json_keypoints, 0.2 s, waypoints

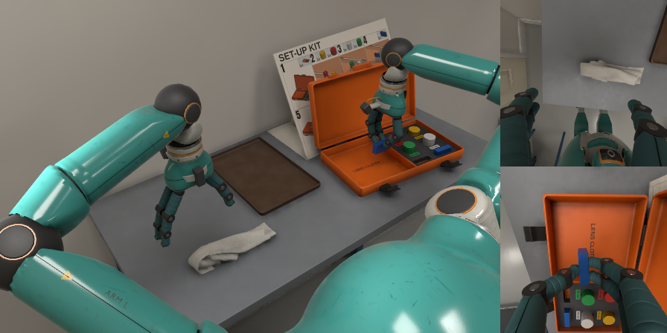R 429 -455 91, 1 1 -100, 99 -15 1, 8, tips 0 -12 145, 12 13 146, -12 13 146. L 428 99 170, 0 0 -100, 0 -100 0, 126, tips 0 75 145, 12 -74 147, -12 -74 147. Base. Camera -138 377 744, 65 -47 -60, -62 -79 -5
{"right": {"points": [427.7, -456.1, 210.8, 414.8, -452.8, 90.8, 442.6, -457.0, 91.0], "thumb": [0.0, -12.4, 144.6], "index": [11.5, 12.7, 146.1], "middle": [-11.5, 12.8, 145.9]}, "left": {"points": [428.0, 99.2, 290.5, 428.0, 26.0, 170.6, 428.0, 172.1, 170.4], "thumb": [0.0, 75.1, 145.4], "index": [11.5, -74.0, 146.6], "middle": [-11.5, -74.0, 146.6]}, "base": [0.0, 0.0, 0.000]}

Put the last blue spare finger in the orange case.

{"right": {"points": [399.4, -498.5, 208.7, 390.7, -496.1, 88.6, 410.4, -499.6, 88.8], "thumb": [0.0, 6.6, 134.7], "index": [11.5, -3.3, 139.0], "middle": [-11.5, -3.2, 138.9]}, "left": {"points": [428.1, 99.2, 290.5, 428.2, 26.1, 170.5, 428.1, 172.2, 170.5]}}
